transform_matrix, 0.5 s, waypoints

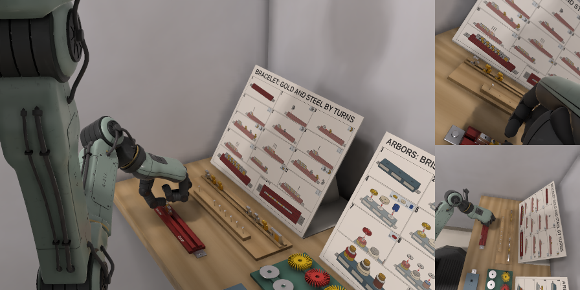R 376 325 39, 9 2 -100, 99 -7 8, 1, tips 22 41 128, 25 70 130, 8 52 84, -14 49 75. Camera -12 -724 756, 39 80 -45, 89 -45 -2
matrix: 0.072 0.994 0.085 0.376 0.997 -0.074 0.015 0.325 0.021 0.084 -0.996 0.039; gripper: 0.001; thumb: 0.022 0.041 0.128; index: 0.025 0.070 0.130; middle: 0.008 0.052 0.084; ring: -0.014 0.049 0.075

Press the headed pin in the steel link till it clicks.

matrix: 0.072 0.995 0.069 0.383 0.997 -0.072 -0.002 0.326 0.003 0.069 -0.998 0.047; gripper: 0.002; thumb: 0.022 0.041 0.129; index: 0.025 0.072 0.130; middle: 0.008 0.052 0.089; ring: -0.014 0.049 0.079
